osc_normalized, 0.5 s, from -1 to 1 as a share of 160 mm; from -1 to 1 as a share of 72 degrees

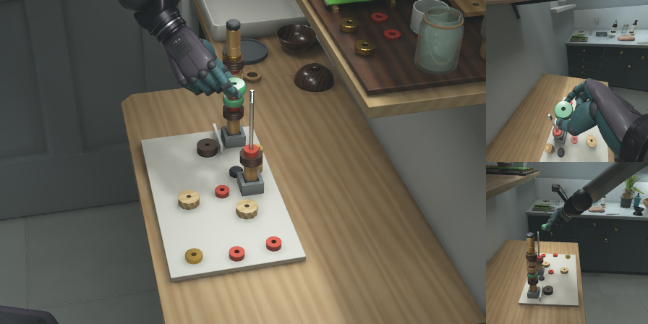R 614 118 272, 60 23 -76, 36 -93 0, 23, tips 16 19 124, 16 70 126, 6 45 63, -10 43 56, -22 42 51. Base. Camera 815 -1091 1061, -12 78 -62, 99 15 1

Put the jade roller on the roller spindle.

[0.145, 0.125, -0.015, 0.000, 0.000, 0.000, 0.84, 0.000, 0.000, 0.000, 0.000, 0.000, 0.000, 0.000, 0.000, 0.000, 0.000, 0.000, 0.000, 0.000, 0.000, 0.000, 0.000, 0.000, 0.000]
